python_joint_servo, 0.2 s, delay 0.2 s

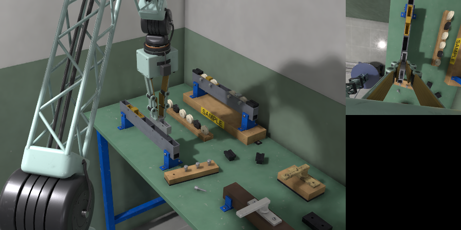R joints -30 40 104 0 36 -47, 700 383 184, 1 1 -100, 97 -23 1, 19. Torso joints 195. Base. Camera -284 -630 991, 62 60 -50, 69 -72 0
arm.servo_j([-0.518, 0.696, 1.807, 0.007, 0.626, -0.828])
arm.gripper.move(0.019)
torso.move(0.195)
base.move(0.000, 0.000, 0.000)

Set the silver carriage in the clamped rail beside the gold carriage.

arm.servo_j([-0.517, 0.708, 1.809, 0.005, 0.624, -0.836])
arm.gripper.move(0.012)
